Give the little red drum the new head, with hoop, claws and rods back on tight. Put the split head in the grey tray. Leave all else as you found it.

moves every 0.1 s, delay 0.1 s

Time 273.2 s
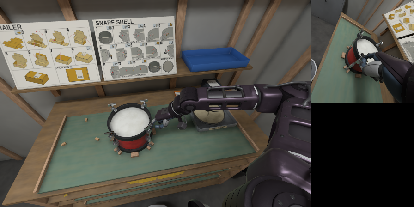C545 R506619327511599496407512535000t528565579i524592602m505534553r492531549l482531546e585557305 E478546

R481502500e487500512
R480500506e484497514
R486499514
R494499520
R505500521i499505498
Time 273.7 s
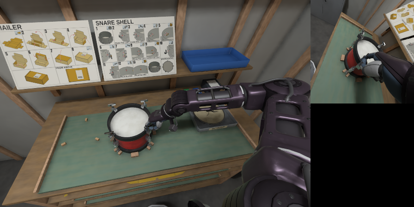C545 R499621328511599496407512535000t528565579i525589603m505534553r492531549l482531546e579557311 E478546

R515500517i498505498
R521500506
R522499495i496500500
R516500484i496497502
R507500478i498495503
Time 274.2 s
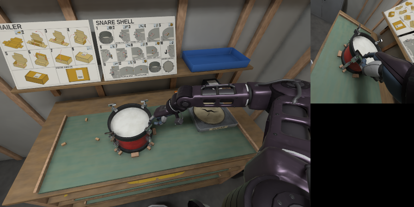C546 R506621333511599496407512535000t528565579i525598599m505534553r492531549l482531546e583557307 E478546

R495500477i500494503
R485500481i500494502
R478500491i503497501
R476500502
R481499513i504502499
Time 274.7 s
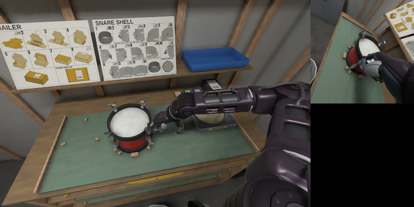C546 R503621325511599496407512535000t528565579i520589603m505534553r492531549l482531546e583558307 E478546

R489500520i503503499
R500500522i501504499e497495503
R511500520i500505498
R519500512i497506498
R523500502i496503499
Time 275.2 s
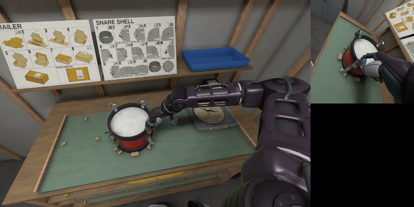C545 R501621333511599496407512534000t528565579i528592602m505534553r492531549l482531546e579556311 E478546

R520500490
R513500480i498499501
R500500477i499498501
R489499479i501497501
R480500487i501496502
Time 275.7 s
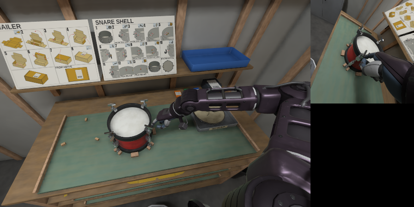C546 R507621328511599496407512535000t528565579i521598600m505534553r492531549l482531546e585556304 E478546

R476500496i502496501
R478500507i502499500
R484499517i503502499
R495500522i504505499
R505499523i502506498
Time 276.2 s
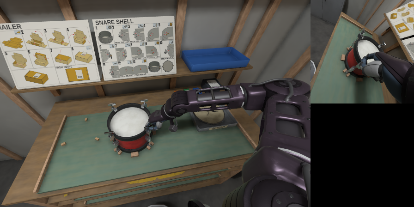C545 R499621328511599496407512535000t528565579i524585604m505534553r492531549l482531546e579557311 E478546

R515500517i500505498
R522500508i497504499
R521500495i496501500
R517499485i497499501e516496486
R506500478i498497501
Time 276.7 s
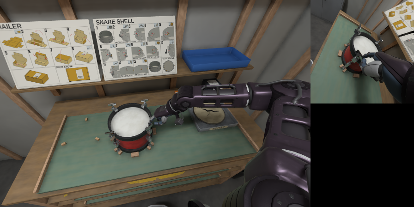C546 R506621333511599496407512535000t528565579i526598599m505534553r492531549l482531546e584557306 E478546

R495500477i499496502
R484500483i501495502
R476499491i501496502
R476499503i502498501
R480500513i503501500
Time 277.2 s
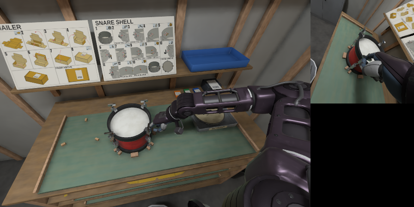C546 R503622325511599496407512535000t528565579i521590603m505534553r492531549l482531546e582557307 E478546

R491500521i503505498
R501500523i502506498
R512500519i500506498
R520500512i499504499
R522500500
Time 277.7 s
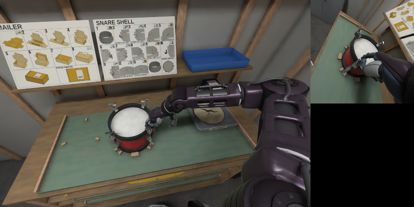C546 R501622333511599495407512534000t528565579i528593602m505534553r492531549l482531546e579557310 E478546

R519500489i497499501
R510500481i497497502
R501500477i498495502
R489499480i500494502
R480499486i501496501e488499511
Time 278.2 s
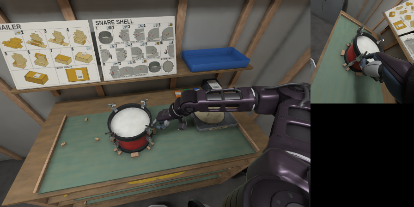C546 R507622328511599496407512535000t528565579i521596601m505534553r492531549l482531546e585557304 E478546

R476499497i502497500
R477499507i502500500
R484499515i503502499
R492500518i503504499
R499500516i501504499
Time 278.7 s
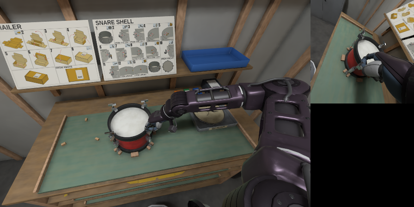C545 R499622328511599496407512535000t528565579i524585604m505534553r492531549l482531546e578557311 E478546

R503499513i500506498
R503499510i499507498
R502499508i497508498
R501499506i495508498
Ri494507498
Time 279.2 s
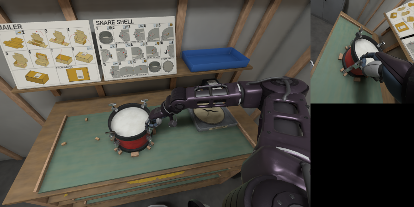C545 R500622332511599496407512534000t528565580i531589602m505534553r492531549l482531546e578557311 E478546

Ri493506498
Ri492504499
Ri492502500
Ri492501500
Ri492500500
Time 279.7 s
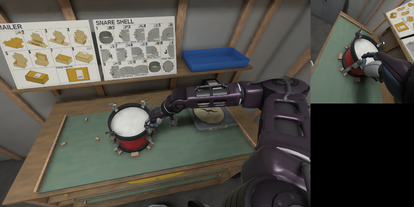C545 R500622332511599496407512534000t528565579i529596600m505534553r492531549l482531546e579557311 E478546

Ri491499500
Ri491498501
Ri491499501
R499498501i492498501
R498495497i493496501
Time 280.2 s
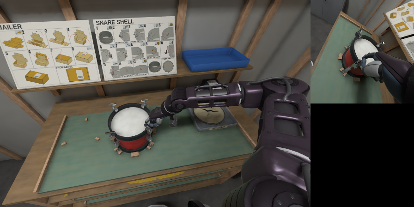C545 R500622332511599496407512534000t528565580i524596600m505534553r492531549l482531546e579557311 E478546

R494489497i495495502
R490480502500502500500i495495502
R480478510500504500500i497496501
R466485519500505500500i503499500
R455494525500506500500i505501500e459496524
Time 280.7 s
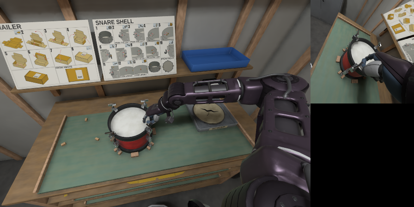C546 R495616333511599496408512536000t528565579i516591602m505534553r492531549l482531546e575555313 E478546

R452498528500507500500i505502500e454496523
R452499528501507500500i504501500
R453499527501507500500i503500500
R453499526501506501500
R453498526501506501500
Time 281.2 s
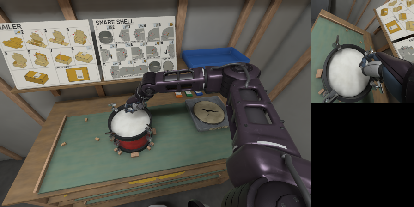C546 R473614346511599494412513546000t528565579i523592602m505534553r492531549l482531546e552554323 E478546

R456501525501506500500
R464506520501505500500
R475513514501504500500
R488520506e484510499
R494520502e490509499
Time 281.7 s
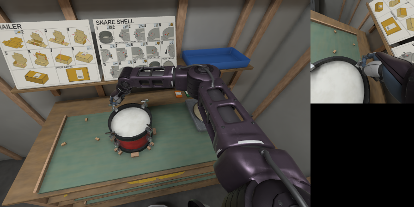C546 R454616358510599493417513554000t528565579i524592602m505534553r492531549l482531546e531557326 E478546

R491511500
R487504501
R487500504
R491500508
R494499512
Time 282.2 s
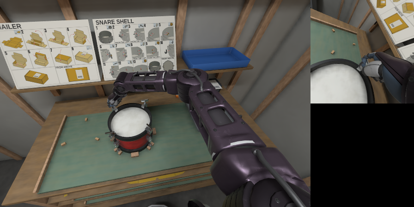C546 R449622360510599493417512555000t528565580i524591603m505534553r492531549l482531546e524560326 E478546

R497499514i499503499
R500499513
R502500510i498508497
R503500507i496508497
R503499506i494507498
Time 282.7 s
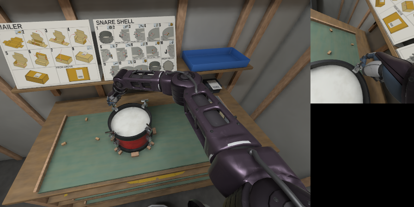C545 R448622365510599493417512554000t528565579i528587604m505534553r492531549l482531546e521562326 E478546

R503499505i494508497
Ri493509497
Ri492509497
Ri492509497
Ri492507497
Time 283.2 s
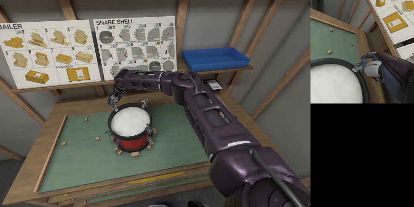C545 R448622365510599493416512553000t528565580i528591602m505534553r492531549l482531546e521562326 E478546

Ri493507497
Ri492506497
Ri492505498
R501499504i491504498
R501498503i491502498
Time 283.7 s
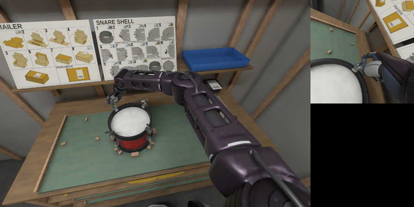C545 R448622365510599493416512553000t528565579i526595601m505534553r492531549l482531546e521562326 E478546

R499494499i491502499
R499489494i492501499
R503482485501499502500i494502499
R509479475501495503500i497500500
R515485460502490504500i503496502e536487503
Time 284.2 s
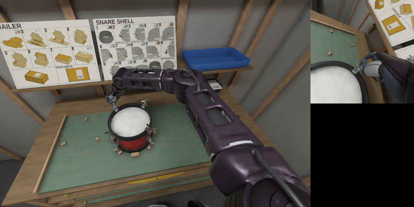C546 R448618362510599494416512553000t528565580i518597599m505534553r492531549l482531546e524559325 E478546

R519494448502487504500i506495503e540490501
R520500442502485505500
R519502442501485505500i504498501
R517506450501487504500
R513511461501490503500
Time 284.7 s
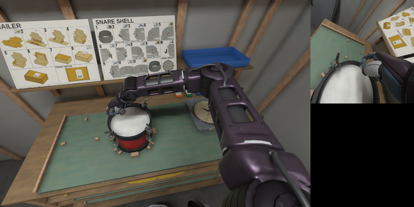C546 R456614338502600499406503534000t528565579i523593602m505534553r492531549l482531546e542556326 E478546

R507520476500494501500
R503523489
R506517495
R511507495
R511501493
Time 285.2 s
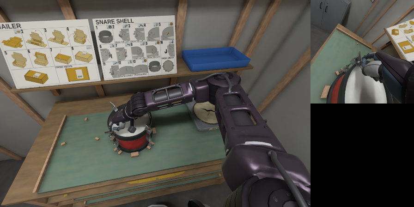C546 R461623328500600500403500525000t528565579i524592602m505534553r492531549l482531546e548562324 E478546

R507499490
R503499486
R501500483
R498500484
R495499488
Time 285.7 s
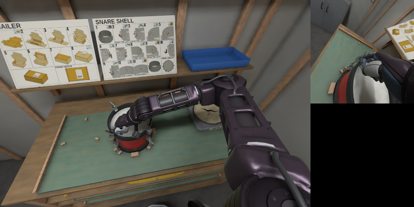C546 R464623323500600500403500526000t528565580i522594602m505534553r492531549l482531546e552563323 E478546

R494499492i503499500
R494499494
Ri504502499
R497499497
Ri505504498
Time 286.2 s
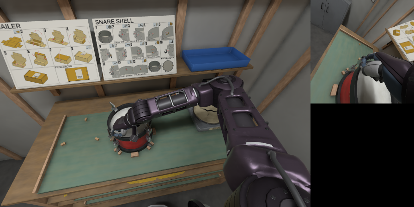C546 R463623320500600500404500526000t528565579i521589603m505534553r492531549l482531546e550564323 E478546

Ri506505498
Ri506505498
Ri507506498
hold
Ri506506497
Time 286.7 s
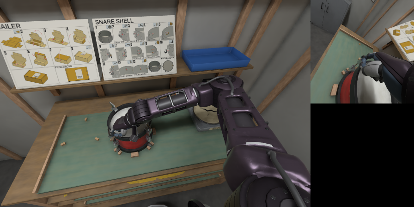C546 R463623320500600500404500526000t528565579i523589603m505534553r492531549l482531546e550564323 E478546

Ri505506497
Ri504507497
R496499497
R495499496i503507497
R495499496500499501500
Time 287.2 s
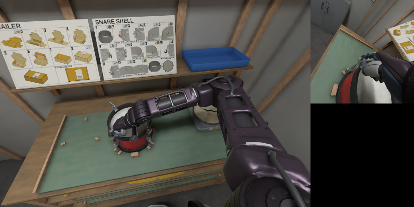C546 R463623320500600500403500526000t528565579i526591602m505534553r492531549l482531546e550564323 E478546

Ri503507497
Ri503508496
hold
Ri502508496
hold
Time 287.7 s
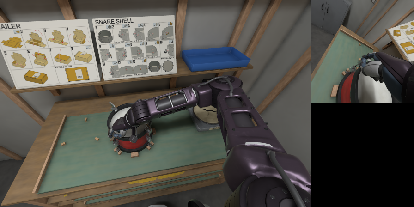C546 R462623320500600500403500526000t528565579i525591602m505534553r492531549l482531546e549564323 E478546

hold
hold
R495498497
R493498497
hold
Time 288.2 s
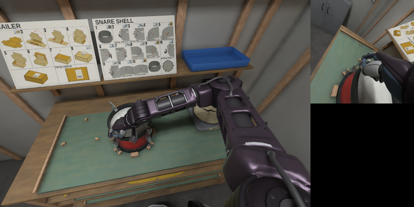C546 R462623320500600500403500526000t528565580i524591602m505534553r492531549l482531546e549564323 E478546

hold
hold
hold
Ri503510496
hold
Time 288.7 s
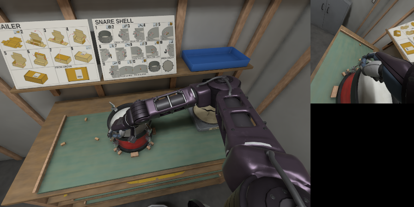C546 R461623319500600500403500526000t528565580i524590602m505534553r492531549l482531546e548564324 E478546

R497498498i503511496e500496500
R501494501i503512495e504491500
R505487506
R509480513500501500500i502508496
R513477523500504499500i502507496
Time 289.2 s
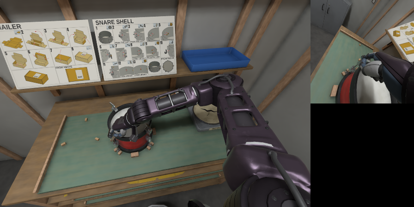C546 R463622321500600500403500525000t528565580i526595601m505534553r492531549l482531546e550562324 E478546

R520484536499507498500i499497501
R526493546499508497500i498493503
R529497551499509497500
R530497552499509497500i498495502
R529497552499509496500
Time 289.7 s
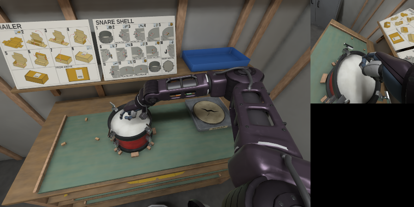C546 R474615339503600498407504536000t528565580i525595601m505534553r492531549l482531546e559556322 E478546

R529497551499509496500
R529497551499509497500e501496500
R528498549499509497500
R524502542500508497500
R518509532500506497500
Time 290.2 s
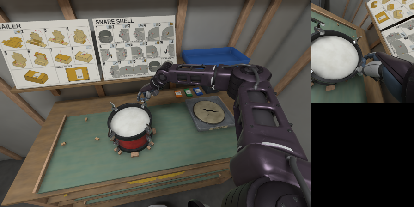C546 R489614366508600494414510550000t528565580i524592602m505534553r492531549l482531546e560554321 E478546

R510518517
R505522505
R507515497501501500500
R511505494
R510500491
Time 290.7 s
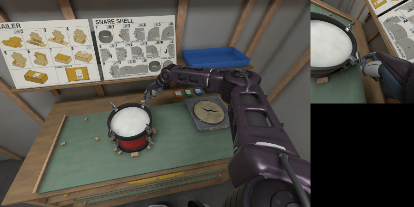C546 R496621374510599493417512555000t528565579i524592602m505534553r492531549l482531546e558558321 E478546

R506499488
R502499485
R500499484
R498499485i502498501
R496499488i503497501
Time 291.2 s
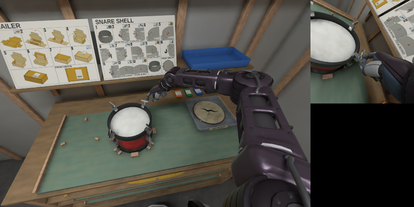C546 R499622369510599494418511555000t528565579i521594601m505534553r492531549l482531546e564558319 E478546

R494499492
R494499494
Ri506497501
hold
Ri507497501
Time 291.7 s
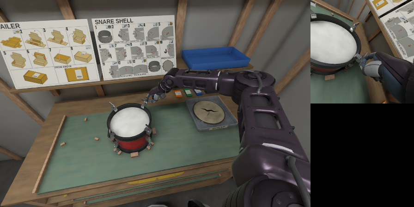C546 R498621367509599494418511556000t528565579i519593602m505534553r492531549l482531546e564557318 E478546

Ri508497501
hold
Ri509498501
Ri510498501
hold
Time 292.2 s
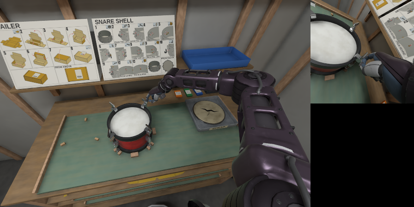C546 R498621367509599494418511556000t528565579i520592602m505534553r492531549l482531546e564557318 E478546

Ri510498500
Ri510497500
Ri511497500
R499496497i511498500
R501492500i512499499
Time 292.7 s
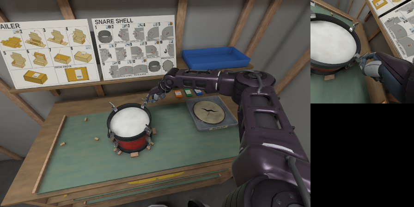C546 R498621367509599494418511557000t528565579i522591602m505534553r492531549l482531546e564557318 E478546

R503481498500498501500e505490498
R506470491502499503500i508501499
R515466479505502507500i507503498
R525469469508505510500i495503500
R530471465509506512500i491502500
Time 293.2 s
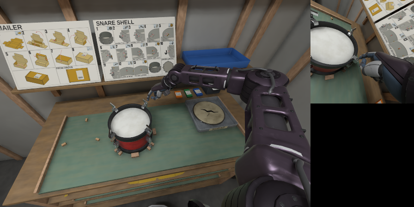C546 R502613365505600497418506557000t528565579i534590602m505534553r492531549l482531546e572554315 E478546

R529474466508505512500
R523479472507504510500i495500500
R515484479505503507500
R507491488502502504500
hold
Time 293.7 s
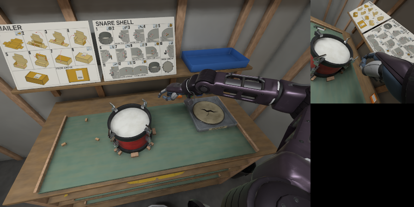C546 R514601351488599511424483563000t528565580i524592602m505534553r492531549l482531546e593554297 E478546

hold
hold
hold
hold
Rt500496505i499500500m500500503
Rt498480518i497499501m500499517r500497509l501498503
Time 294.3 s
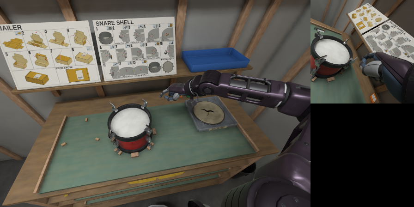C546 R515600350486598511425482564000t528565579i524592602m505534553r492531549l482531546e594554295 E478546

Rt492449527i495498502m499519543r499506535l501497521
Rt489441521i495497502m499545547r498535551l498515541
Rt487444506m499555532r499558541l493547539
Rt491465497r499549519l494557519
Rm500520500r498526502l497539501
